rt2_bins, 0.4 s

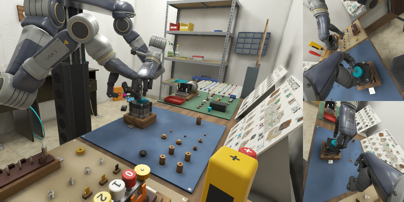R 407 -163 153, 0 0 -100, 58 81 0, 23, tips 16 21 106, 17 74 108, 6 44 74, -10 40 66, -21 39 60. L 370 -11 125, 0 0 -100, -17 99 0, 47, tips 15 -16 124, 24 -78 125, 6 -78 125, -10 -41 66, -22 -39 60. Base. Camera 764 -585 332, -49 82 -32, 85 53 6

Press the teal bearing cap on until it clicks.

0 128 128 128 128 128 128 193 128 128 128 128 128 128 128 128 128 128 128 128 128 128 128 128 128 121 128 128 128 129 128 128 128 128 128 128 128 128 128 128 128 128 128 128 128 128 128 128
